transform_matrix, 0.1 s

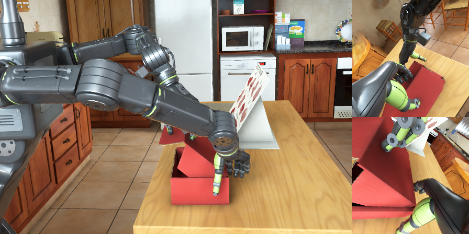R 598 -150 60, -9 10 -99, 48 87 4, 96, tips 15 -12 123, 21 107 124, 4 106 125, -13 107 122, -28 104 102. L 487 -83 182, -10 2 -99, -88 47 10, 52, tips 14 -13 125, 21 -81 126, 4 -80 126, -13 -81 122, -27 -82 109. Base. Camera 478 -1135 518, 0 96 -27, 100 -1 -4
right matrix: -0.870 0.484 -0.092 0.598 0.475 0.874 0.098 -0.150 0.128 0.042 -0.991 0.060; gripper: 0.096; thumb: 0.015 -0.012 0.123; index: 0.021 0.107 0.124; middle: 0.004 0.106 0.125; ring: -0.013 0.107 0.122; little: -0.028 0.104 0.102
left matrix: -0.471 -0.876 -0.103 0.487 -0.882 0.471 0.019 -0.083 0.032 0.100 -0.994 0.182; gripper: 0.052; thumb: 0.014 -0.013 0.125; index: 0.021 -0.081 0.126; middle: 0.004 -0.080 0.126; ring: -0.013 -0.081 0.122; little: -0.027 -0.082 0.109
base: 0.000 0.000 0.000

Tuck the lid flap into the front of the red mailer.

right matrix: -0.871 0.483 -0.090 0.598 0.475 0.874 0.098 -0.150 0.126 0.042 -0.991 0.060; gripper: 0.095; ring: -0.013 0.106 0.122; little: -0.028 0.104 0.103
left matrix: -0.472 -0.879 -0.062 0.487 -0.881 0.474 -0.006 -0.082 0.034 0.052 -0.998 0.180; thumb: 0.015 -0.013 0.125; index: 0.021 -0.080 0.126
